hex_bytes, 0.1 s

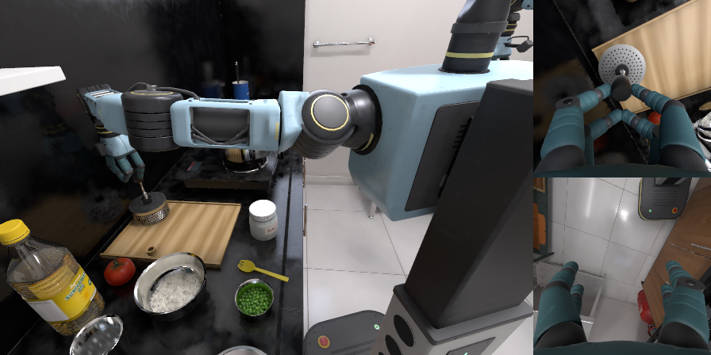R 649 198 791, 0 100 0, -98 0 -22, 112, tips 19 -66 131, 19 66 131, -19 66 131, -19 -66 131. L -418 360 605, 0 100 1, 85 1 -52, 20, tips 19 17 130, 19 -19 131, -19 -6 124, -19 5 124. Base. Camera 535, -3 54 84, 100 5 0

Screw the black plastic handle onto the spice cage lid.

800800800800800800000800800800800800800800800800800800800800800800800800800EF280084F81B80077F8278007A2822800859824800800800
